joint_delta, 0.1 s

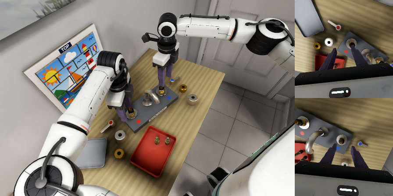R joints 101 4 -96 52 102 -92 -156, 570 -31 116, 0 0 -100, 41 -91 0, 55. L joints 106 36 -101 85 -77 90 96, 520 200 113, 1 0 -100, 75 -67 0, 56. Torso joints 334. Base. Camera 174 281 660, 52 -28 -81, -54 -84 -6

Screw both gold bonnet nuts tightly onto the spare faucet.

R490581497607487519530500 L513601470615491478642500 B500500500
